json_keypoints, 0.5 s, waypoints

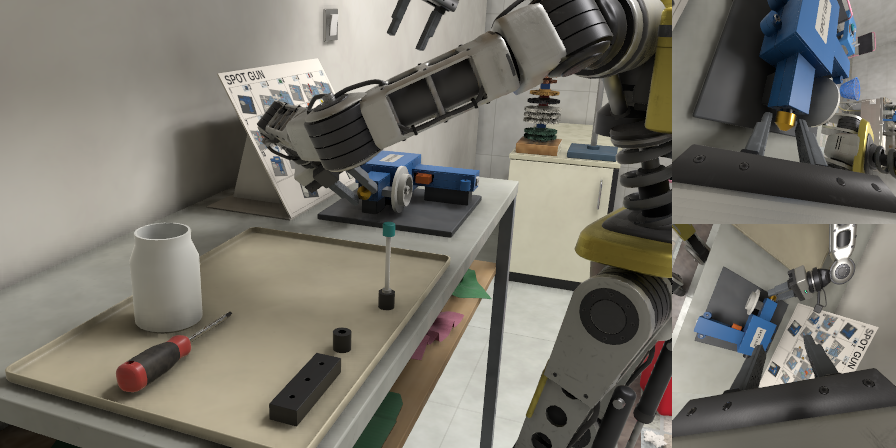R 441 20 334, 19 39 -90, 44 79 43, 54. L 441 140 62, -28 -70 -65, -75 -27 61, 34. Base. Camera -328 1050 391, 64 -70 -31, -74 -68 1
{"right": {"points": [418.6, -26.9, 442.3, 424.5, -9.5, 318.1, 457.1, 48.7, 349.7]}, "left": {"points": [474.8, 224.7, 140.3, 421.0, 133.0, 78.4, 461.5, 147.4, 45.5]}, "base": [0.0, 0.0, 0.000]}

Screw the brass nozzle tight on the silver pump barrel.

{"right": {"points": [418.6, -26.9, 442.1, 424.5, -9.4, 317.9, 457.0, 48.8, 349.6]}, "left": {"points": [503.8, 234.9, 102.8, 437.2, 139.0, 72.6, 447.0, 142.3, 50.4]}, "base": [0.0, -0.1, 0.000]}
